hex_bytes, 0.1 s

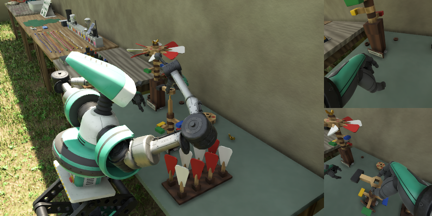R 31 563 1200, -33 88 34, 73 0 69, 20, tips 16 22 124, 14 69 125, 7 45 63, -10 43 56, -22 42 51. L -134 793 1460, 40 91 -7, -14 -1 -99, 33, tips 15 -14 124, 15 -80 125, 6 -43 74, -10 -40 66, -22 -39 59. Base. Camera 1629, -1 48 88, 100 3 0

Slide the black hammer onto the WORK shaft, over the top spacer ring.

7DE7F68558087F97EEF2C800800800800800800800800800800800800800800800800800800800800800A76800800800800800800800800800800800800800800800800800800
